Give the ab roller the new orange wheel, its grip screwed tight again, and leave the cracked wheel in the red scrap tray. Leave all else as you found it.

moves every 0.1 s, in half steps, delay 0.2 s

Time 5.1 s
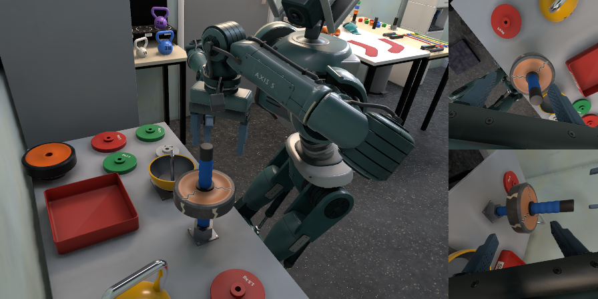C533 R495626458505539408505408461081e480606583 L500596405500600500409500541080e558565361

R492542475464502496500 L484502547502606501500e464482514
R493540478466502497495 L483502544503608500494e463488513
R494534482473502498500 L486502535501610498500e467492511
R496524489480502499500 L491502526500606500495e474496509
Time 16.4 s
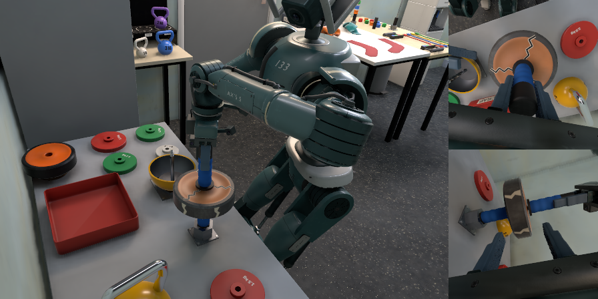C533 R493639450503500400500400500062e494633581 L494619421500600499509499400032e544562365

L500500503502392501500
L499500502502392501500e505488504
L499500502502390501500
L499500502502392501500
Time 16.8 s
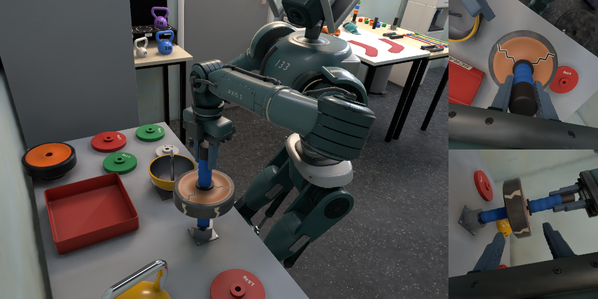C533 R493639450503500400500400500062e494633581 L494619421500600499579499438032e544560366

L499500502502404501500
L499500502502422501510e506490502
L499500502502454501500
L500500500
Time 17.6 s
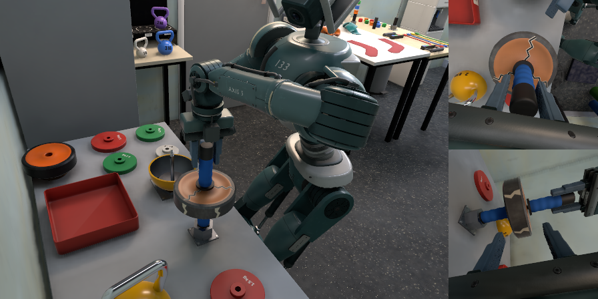C533 R493639450503500400500400500062e494633581 L494619421500600500595500531042e545556367

L500500500500588500500
L500500500500602500500e497508497
L500500500500608500500
L500500500500608500500
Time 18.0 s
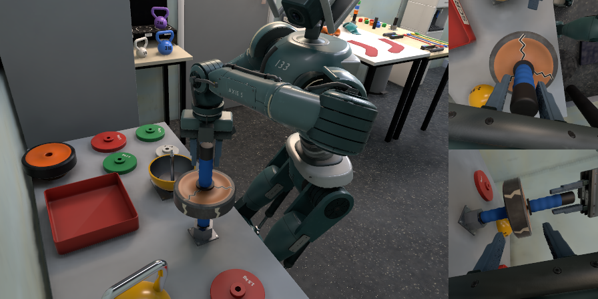C533 R493639450503500400500400500062e494633581 L494619421500600500599500490042e545559366

R500502500 L500500500501608498500e497510497
L500500500501610498500
L500500500500610500500
L500500500500608500500e500506497
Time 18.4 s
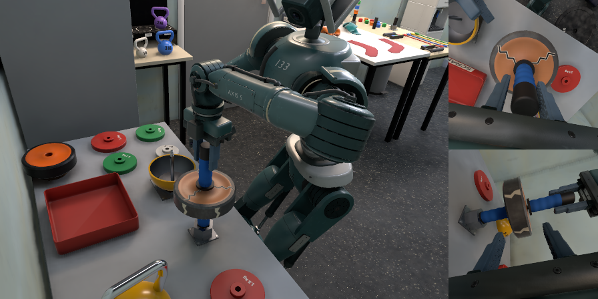C533 R493639450503500400500400500062e494633581 L494619421500600500561500421042e544561365

L500500500500608500500
L500500500500610500500
L500500500500610500500
L500500500500608500500e498506499
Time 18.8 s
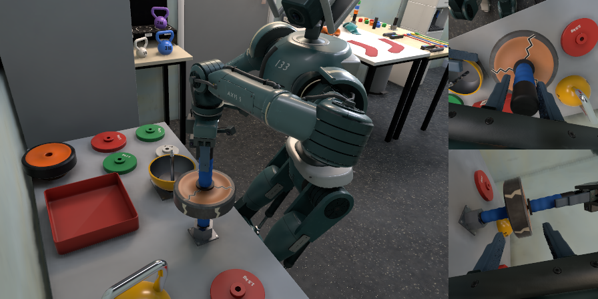C533 R493639450503500400500400500062e494633581 L494619421500600500484500401042e544563365

L500500500500608500500
L500500500500610500500
L500502500500610500500e498506499
L500500500500610500500
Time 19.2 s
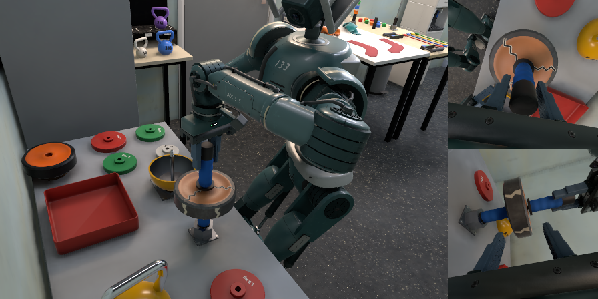C533 R493639450503500400500400500062e494633581 L494619421500600500417500445042e543565364

L500500500500608500500
L500500500500608500500e498506499
L500500500500608500500
L500500500500606500500
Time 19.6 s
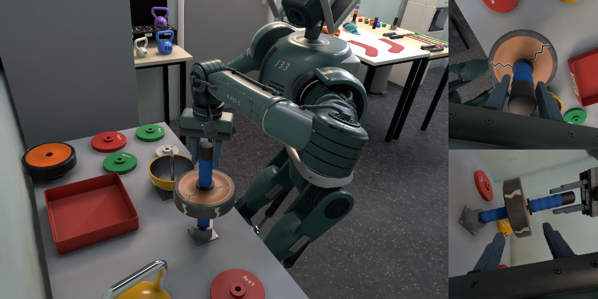C533 R493639450503500400500400500062e494633581 L494619421500600500403500523042e543567364

L500500500500596500500
L500500500500578500500e499500502
L500500500500546500500
hold
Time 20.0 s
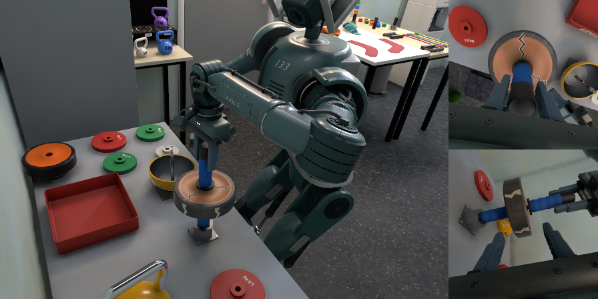C533 R493639450503500400500400500062e494633581 L494619421500600500447500585042e542569363

hold
L500500500500500500460
L500500500500500500460
L500500500500500500460
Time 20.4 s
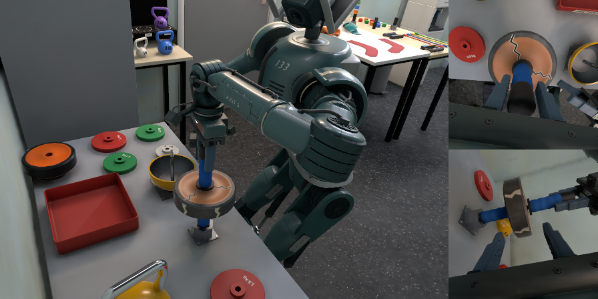C533 R493639450503500400500400500062e494633581 L494619421500600500465500594042e542568363

hold
L500500500500494500500
L500500500500468500500
L500500500500438500500
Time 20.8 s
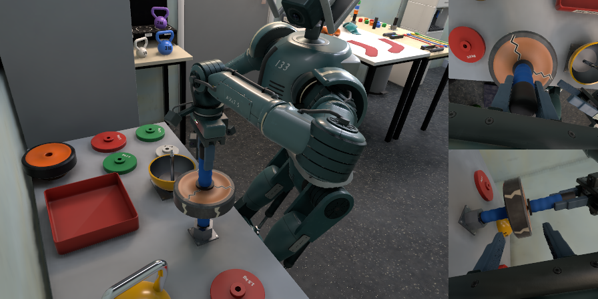C533 R493639450503500400500400500062e494633581 L494619421500600500466500594032e542568363

L500500500500412500500
L500500500500398500500e503486503
L499500502500392500500
L500500503500390500500
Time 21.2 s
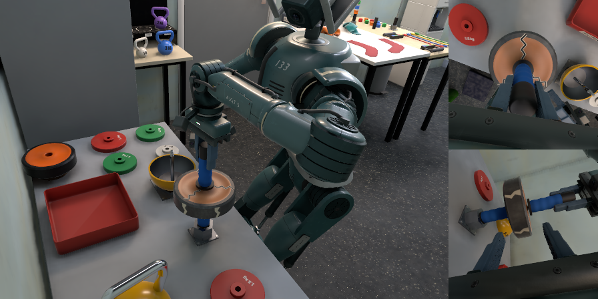C533 R493639450503500400500400500062e494633581 L494619421500600500430500572032e542568363

L500500503500390500500
L500500500500392500500e504490501
L500500500502390501500
L499500502502390501500
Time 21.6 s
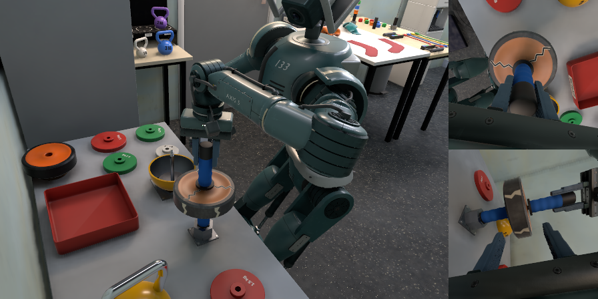C533 R493639450503500400500400500062e494633581 L494619421500600499400500498032e543566364

L499500502502392501500e503490503
L499500502502392501500
L499500502502390501500
L499500502502390501500e504492501
